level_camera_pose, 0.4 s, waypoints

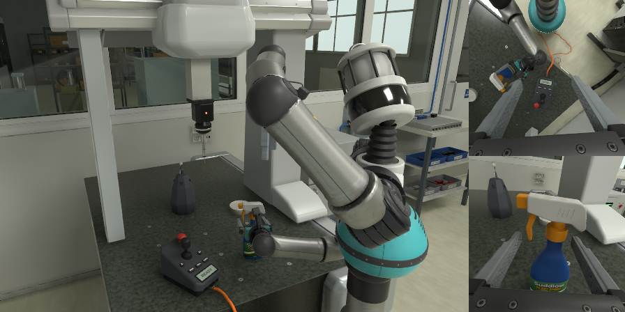R 55 628 1132, -12 18 98, 99 0 12, 80. L 88 276 869, 0 100 0, -33 0 -94, 80. Camera 1626, 0 32 95, 100 1 0
R514657533488518598599500512080 L522569467500600500467500406080

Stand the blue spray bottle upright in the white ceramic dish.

R518657529489518598599500511080
